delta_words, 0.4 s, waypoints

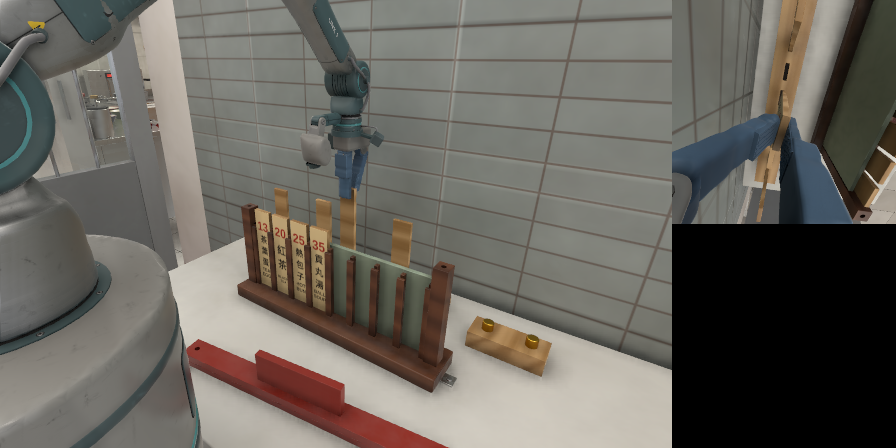R 23 299 863, 0 100 0, -67 0 -74, 8. Base. Camera 534, 0 40 92, 100 0 0

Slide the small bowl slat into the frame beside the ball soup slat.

R left 2 up 49 near 39 cw 35 close 8 B500500500
